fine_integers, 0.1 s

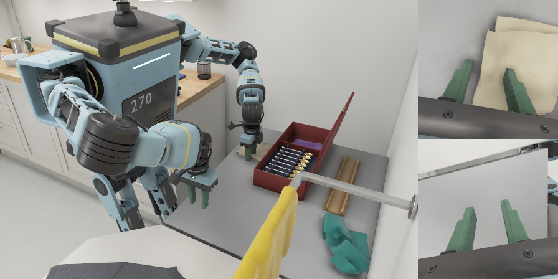R 327 -109 101, 1 0 -100, -100 0 -1, 34. L 304 327 15, -1 8 -100, 0 100 8, 43. Base. Camera 747 -718 750, -45 73 -50, 86 51 -2
32673,-10884,10082,-22178,22173,-108,3400,30414,32669,1451,-74,-31324,-1228,4276,0,0,0

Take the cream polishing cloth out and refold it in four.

32681,-10871,10076,-22188,22179,-112,3400,30399,32859,1450,-76,-31313,-1353,3719,-7,-3,-4
